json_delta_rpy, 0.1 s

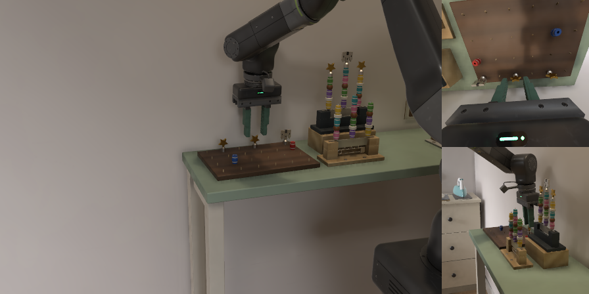R 560 249 897, 8 0 -100, -9 100 0, 33. Camera -578 574 1262, 93 -19 -33, -21 -98 -1

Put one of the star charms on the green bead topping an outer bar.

{"arm": {"position": {"x": -0.1, "y": -0.3, "z": -7.4}}}
